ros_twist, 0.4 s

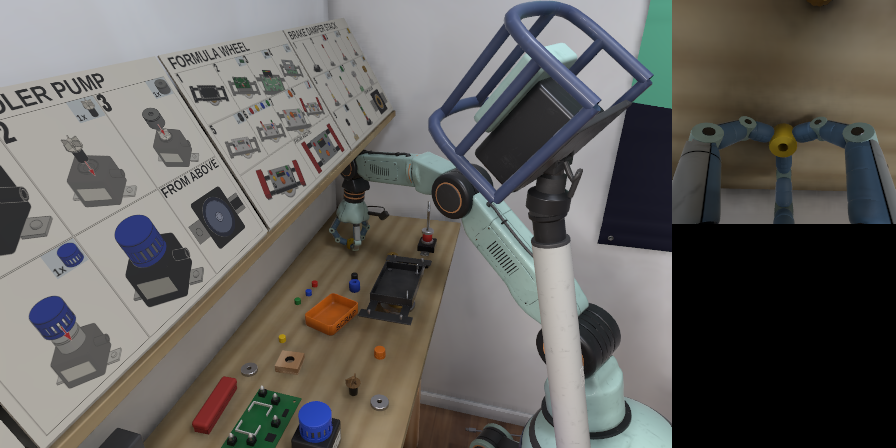R 636 -87 12, 7 3 -100, 10 99 4, 23, tips 0 -21 132, 17 9 132, -16 9 132. Base. Camera -172 880 691, 60 -67 -43, -76 -65 -4

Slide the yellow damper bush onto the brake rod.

twist: {linear: {x: -0.038, y: -0.027, z: 0.073}, angular: {x: 0.19, y: -0.59, z: 0.00}}
gripper: {position: 0.008}
thumb: {thumb_x: 0.000, thumb_y: 0.000, thumb_z: 0.000}
index: {index_x: 0.000, index_y: 0.000, index_z: 0.000}
middle: {middle_x: 0.000, middle_y: 0.000, middle_z: 0.000}
cmd_vel: {linear: {x: 0.000, y: 0.000}, angular: {z: 0.000}}
